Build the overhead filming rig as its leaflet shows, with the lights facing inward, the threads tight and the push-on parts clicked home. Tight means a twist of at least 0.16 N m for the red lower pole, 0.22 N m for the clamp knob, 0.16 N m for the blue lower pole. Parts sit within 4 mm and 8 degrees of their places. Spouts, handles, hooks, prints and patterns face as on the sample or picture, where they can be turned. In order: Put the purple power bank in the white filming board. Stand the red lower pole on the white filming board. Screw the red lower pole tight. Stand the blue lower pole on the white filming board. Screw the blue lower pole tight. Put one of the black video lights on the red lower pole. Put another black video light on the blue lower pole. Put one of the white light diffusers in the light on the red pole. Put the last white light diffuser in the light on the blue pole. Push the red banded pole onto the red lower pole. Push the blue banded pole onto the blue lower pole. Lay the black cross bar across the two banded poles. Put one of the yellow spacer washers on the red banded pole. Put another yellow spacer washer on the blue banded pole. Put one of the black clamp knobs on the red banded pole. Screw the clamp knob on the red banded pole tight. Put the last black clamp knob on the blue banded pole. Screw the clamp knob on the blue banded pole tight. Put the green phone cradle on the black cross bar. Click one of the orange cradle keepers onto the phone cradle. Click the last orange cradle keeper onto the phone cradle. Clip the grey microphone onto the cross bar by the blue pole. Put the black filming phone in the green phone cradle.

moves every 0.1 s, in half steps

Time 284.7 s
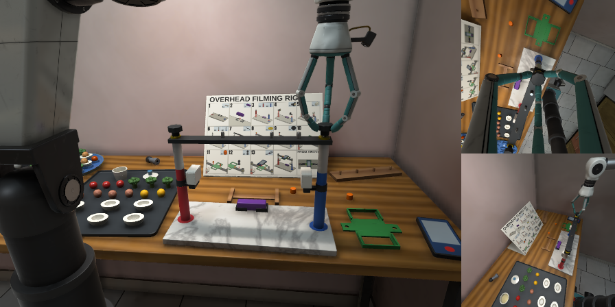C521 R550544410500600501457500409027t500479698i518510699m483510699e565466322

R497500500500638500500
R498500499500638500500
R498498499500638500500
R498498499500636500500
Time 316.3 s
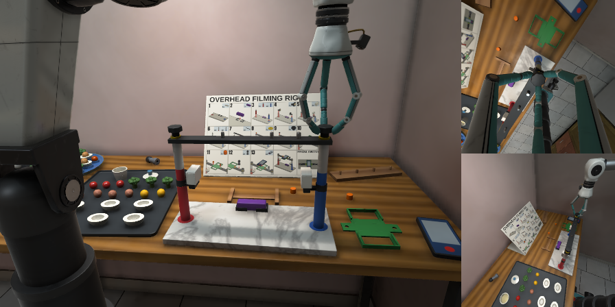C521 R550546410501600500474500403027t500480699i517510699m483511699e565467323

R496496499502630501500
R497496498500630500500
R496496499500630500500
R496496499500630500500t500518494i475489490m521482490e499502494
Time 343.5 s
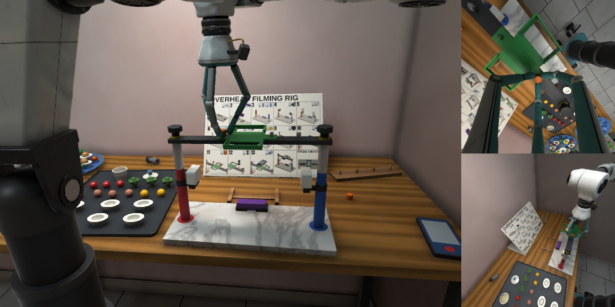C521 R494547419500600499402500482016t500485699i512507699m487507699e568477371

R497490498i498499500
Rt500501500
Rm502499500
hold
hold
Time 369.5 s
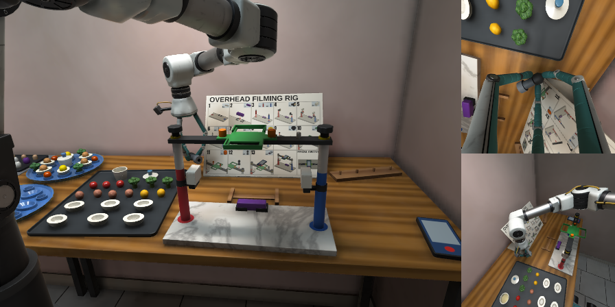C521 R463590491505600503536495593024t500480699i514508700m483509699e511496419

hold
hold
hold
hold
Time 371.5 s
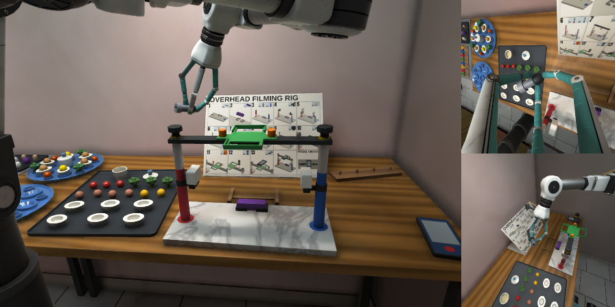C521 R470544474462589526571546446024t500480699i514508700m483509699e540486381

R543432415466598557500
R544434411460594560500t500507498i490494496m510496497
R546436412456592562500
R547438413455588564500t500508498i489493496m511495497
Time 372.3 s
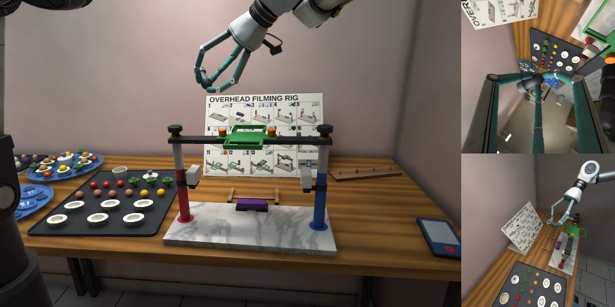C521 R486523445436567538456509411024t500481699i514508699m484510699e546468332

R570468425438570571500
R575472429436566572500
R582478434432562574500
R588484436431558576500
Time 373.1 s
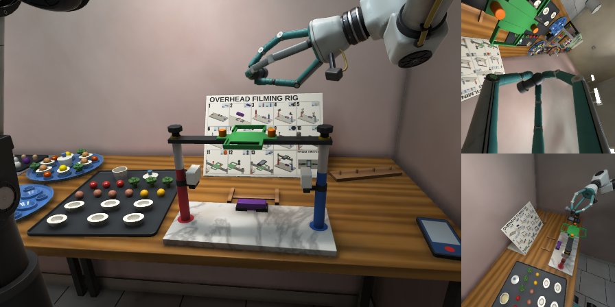C521 R513517425420538546450415482024t500480699i514508700m484510699e539455313

R593514449420534578500t500507498i489494496m509495497
R586522452419530579500t500508498i488494496m510494497
R577532457418524581500t500507498i489494496m509494497
R569542461418520581500t500508498i488493496m510494497
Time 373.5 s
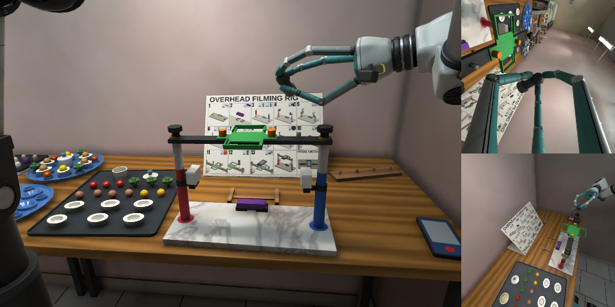C521 R528519416415520548496405532023t500480699i514508699m484509699e541456320

R555558469417514578500t500509497i487492495m512494496
R541566475421510573500t500510497i486492495m513493495
R522564484436504560500
R509552492454502545500
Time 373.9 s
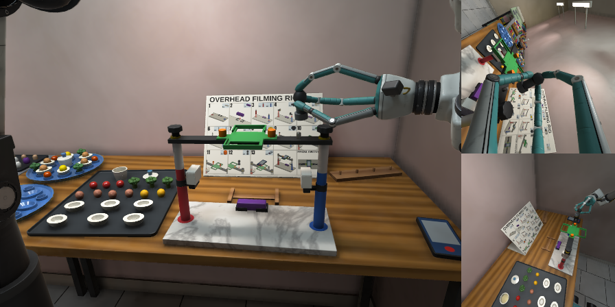C521 R537529412413504549536436568023t500481698i514508699m484509699e545466330

R501530496474500525500t500506499i491494497m509496498
R497512498
Rm509496497
hold
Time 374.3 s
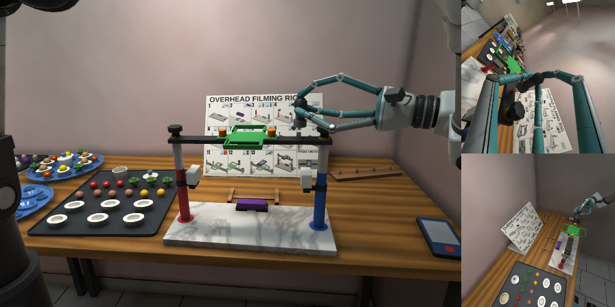C521 R537533411413499549542449575024t500480699i514508700m484510699e546471333

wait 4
R496496499
hold
hold
R496508499499500502500
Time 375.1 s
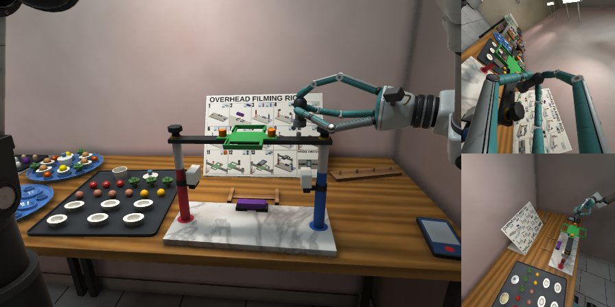C521 R537533411413499549542449575024t500480699i514508700m484510699e546471333

R494518501496500502500
R494524501
R497522500
R496514499499500502500
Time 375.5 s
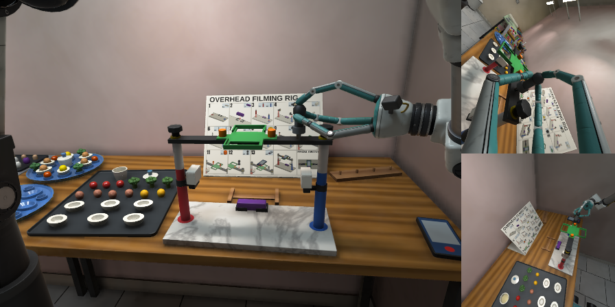C521 R537537412413499549543451576024t500480699i514508700m484509699e546473335

hold
hold
hold
R497500498
R497506498
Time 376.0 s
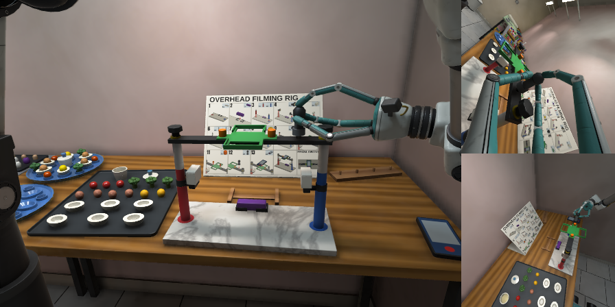C521 R537537412413499549543451576024t500480699i514508700m484509699e546474335

R498510499
R497508500
R497504500
R496500499
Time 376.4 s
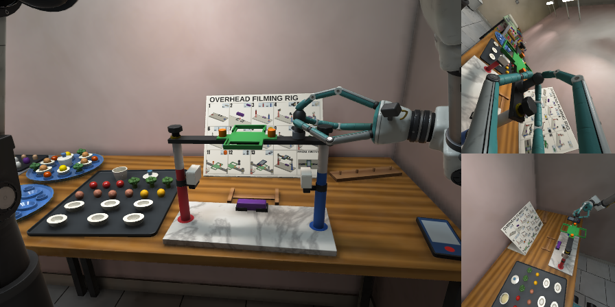C521 R537539412413499549543451576024t500480699i514508700m484509699e546475336

hold
hold
R497498498t500503499i495497498m504498499
R497500498t500499500i499500500m500499500
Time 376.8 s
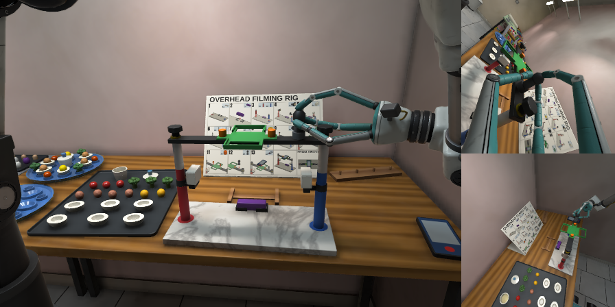C521 R537539412413499549543451576024t500480699i515508700m484510699e546476336

R497498498498500496500i501500500m499500500
R497496498496500492500t500498500i501501500m498501500
R497492498492500484500t500498500i501501500m498501500
R500490497488500479500t500497500i501501500m497502500
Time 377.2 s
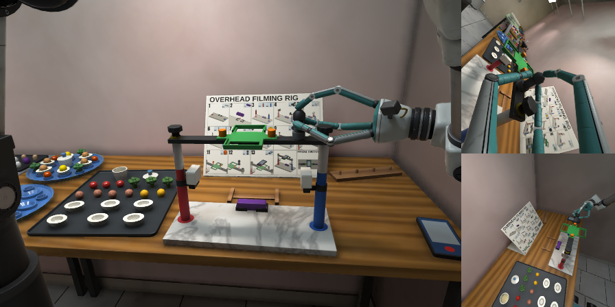C521 R537540411413503549541451577029t500478699i517509700m482510699e546473335

R504486495484502471500t500495500i508505499m495503500
R506482492482502464500i507504499
R510476490478500459500e488442456
R510474490477500458500i501501500
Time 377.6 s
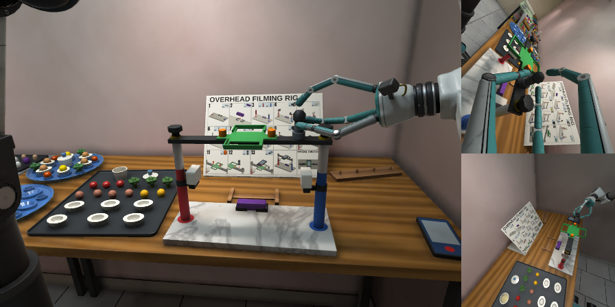C521 R538539411416525548532453582041t500473699i524513699m477513699e545463328

R512472491477500458500
R509470492478500459500
R505468496478500459500
R500468497478500459500
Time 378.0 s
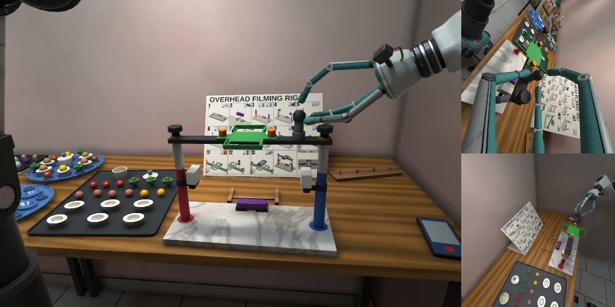C521 R541536409425550542521458588042t500473699i524514699m477513699e541451321

R494470501478500459500m499500500
R490474503480500460500
R490482503484500471500
hold
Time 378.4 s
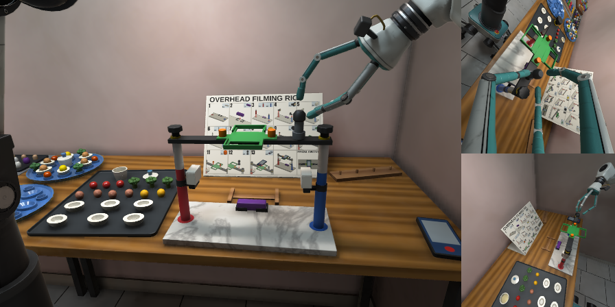C521 R541533409439571535513465593042t500473699i524514699m476513699e536440318

hold
hold
hold
hold
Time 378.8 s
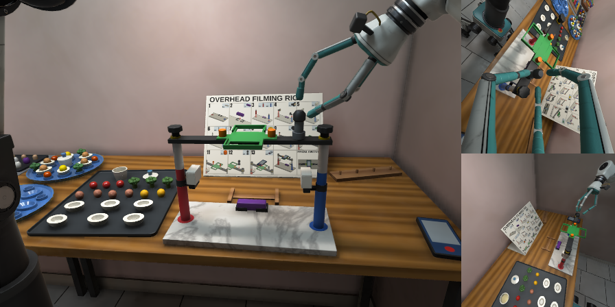C521 R541533409440573534512466593042t500473699i524514699m476513699e536439318

R494496501499498494500t500504500i496498500m504498500
R490494503495496486500
R486494505492494477500t500504500i496498500m504498500
R485492506490494470500t500504500i496498500m504498500
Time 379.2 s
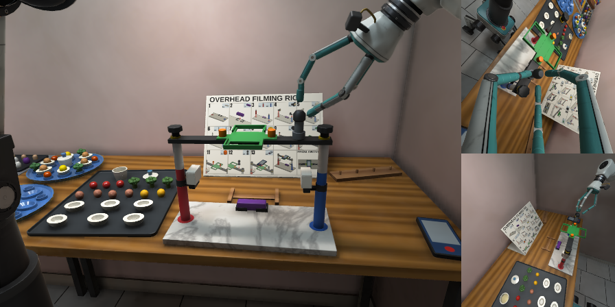C521 R541533409444577531508468594033t500477699i520512699m480511699e535437318

R482492507489492467500i496498500m504498500
R482492507488492466500t500504500i496498500m504498500
R481492509488492466500t500504500i496498500m504498500
R481492509488492466500t500504500i496498500m503498500e486462522
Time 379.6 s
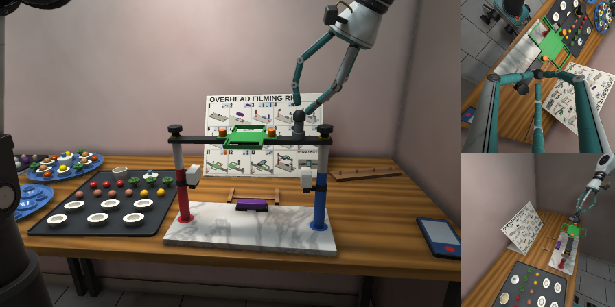C521 R539533410459588523498474597022t500482699i515509699m485509699e532428320

R481492509487490468500t500504500i496497500m503498500
R482494507487490468500t500504500i496497500m503498500
R482494507485490466500t500504500i496498500m503498500
R481496509485490466500t500504500i496498500m504498500
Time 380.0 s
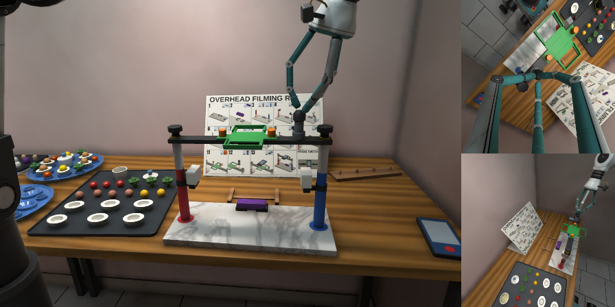C521 R538533411476596513489484598011t500488699i510506699m489506699e528420326

R481494509484490468500t500504500i496498500
R481496509485492469500t500504500i496498500m504498500
R484496505487492473500t500504500i496498500m503498500
R485498504489494477500t500504500i496498500m503498500
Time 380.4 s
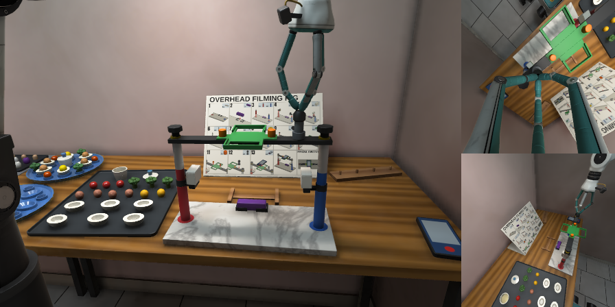C521 R536533412494600503481496598001t500493699i505504699m493504699e523410336

R490504503t500504500i497498500m504498500
R496514499t500504500m504498500
R497520498498498499500t500503499i496497498m503498498
R498528496t500513495i484490493m516491493
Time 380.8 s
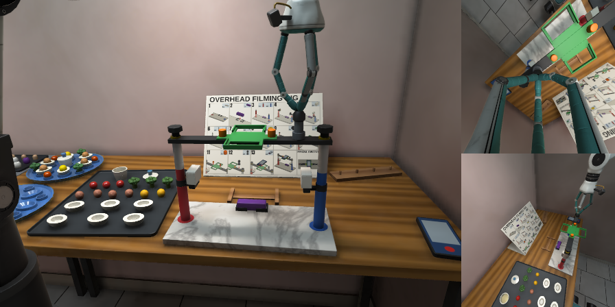C521 R536533412500600501479500598000t500495700i505503700m494504700e521407341

R500532497t500522490i472483485m528484485
R500534497t500527487i466479480m534481481
R500536497
R500536497m532482482
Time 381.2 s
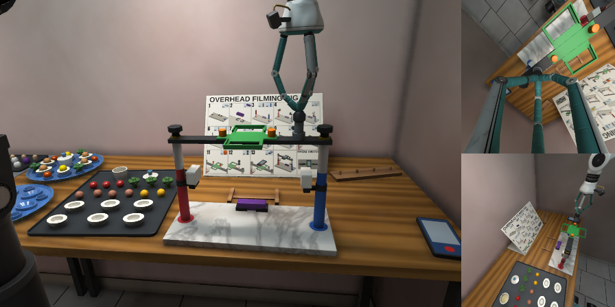C521 R536534412501600501479500598000t500496698i503503698m495502698e522407342

Ri467480482
R501536498t500500502i499499502m502500502
hold
hold
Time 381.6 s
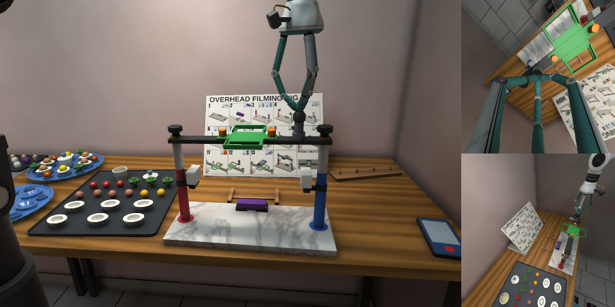C521 R536534412501600501479499598000t500496698i504503698m495502698e522408342

Rt500502501m503499501
Rt500507497i490494496m511495496
R501530496t500504498i493495497m508496497
R501514496t500495500i502500499m499501499
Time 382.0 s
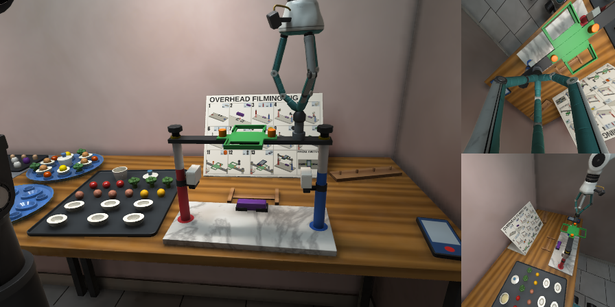C521 R536534412501600501479499598000t500495697i504503697m495502697e522408342

R500502497t500486502i512506502m490507502
R500494497t500483502i516508502m486509502
Rt500482503i517509503m484509503
Rt500493501i508504501m493504501
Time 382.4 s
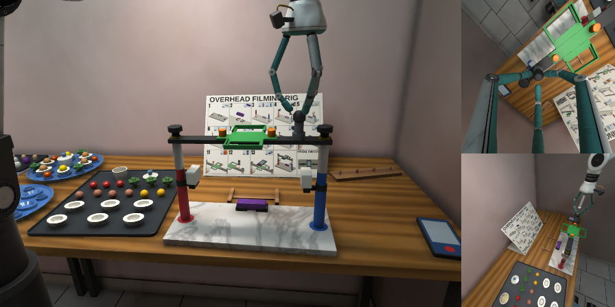C521 R536534412500600500479500598030t500478699i519510699m481511699e522407341

R494500498t500499500i501501500m499501500
R494512498
R496518499
R496520499t500501500
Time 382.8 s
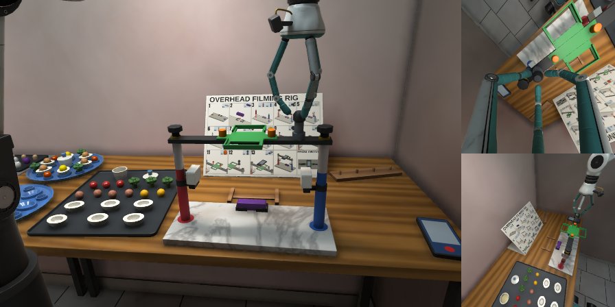C521 R536536412500600500479500598033t500477699i520512699m480512699e522408342

R497514498
R497508498
hold
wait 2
R497500498t500503500i498499500m502498500
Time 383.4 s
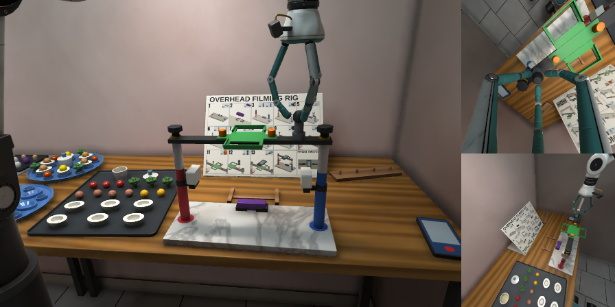C521 R536538412500600500479500598033t500478700i520512699m480512699e523408343

Rt500505500i496498500m504497500
R497502498t500505500i496498500m504498500
Rt500499500i496498500m504498500
Rt500501499i499499499m501499499
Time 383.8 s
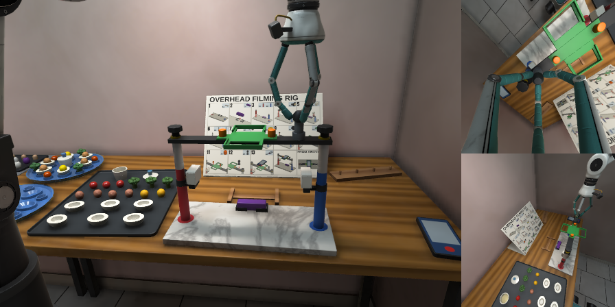C521 R536539412500600500479500598025t500480700i516509699m484509700e523408343

R498496499t500502499
R498492499i501500500
R498490499m501500500
hold
Ri499500500
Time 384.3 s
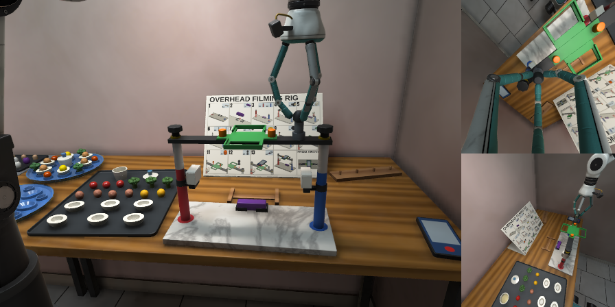C521 R536538412500600500479500598026t500481699i517509699m484509699e523408343

hold
R496496499
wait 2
R497496498t500501500
R497492498t500501500i501500500e507510490
R497480498t500499500m499501500
